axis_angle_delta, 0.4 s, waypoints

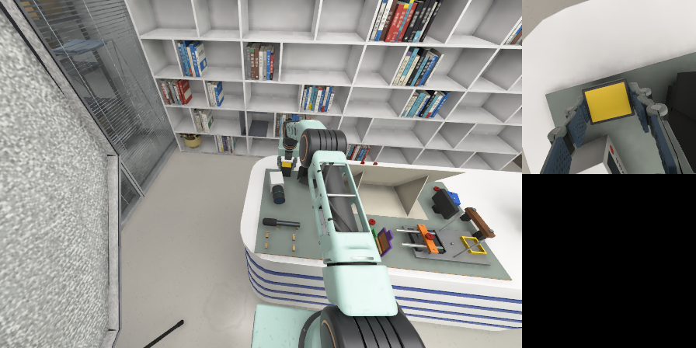R 768 92 73, 26 -1 -97, -2 -100 0, 54. Base. Camera 0 144 787, 69 7 -72, 11 -99 0

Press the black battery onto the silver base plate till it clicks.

position: 0.0 0.0 2.8; rotation: 0.12 0.06 -0.99 1.9; gripper: 4.3
base: 0.0 0.0 0.0
